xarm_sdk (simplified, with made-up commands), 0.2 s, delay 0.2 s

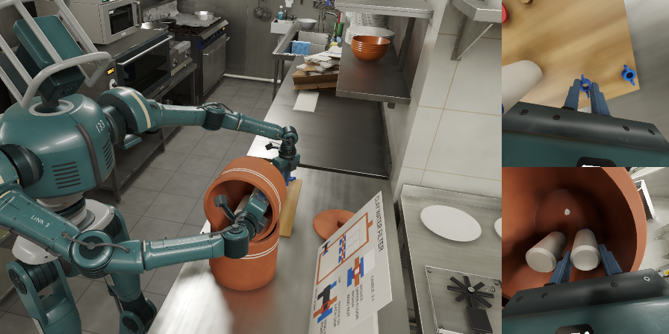R 504 234 281, -25 96 -10, 39 20 90, 48. L 374 691 45, -1 -1 -100, 33 94 -1, 20. Base. Camera 923 -566 919, -42 75 -51, 86 51 4
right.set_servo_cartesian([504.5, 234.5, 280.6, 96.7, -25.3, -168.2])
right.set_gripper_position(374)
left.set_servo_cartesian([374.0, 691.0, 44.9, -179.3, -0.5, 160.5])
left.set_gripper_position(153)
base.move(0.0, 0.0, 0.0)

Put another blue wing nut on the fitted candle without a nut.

right.set_servo_cartesian([504.1, 234.6, 281.2, 96.5, -25.3, -168.2])
right.set_gripper_position(300)
left.set_servo_cartesian([338.4, 657.5, 129.5, -159.6, 10.4, 167.0])
left.set_gripper_position(0)
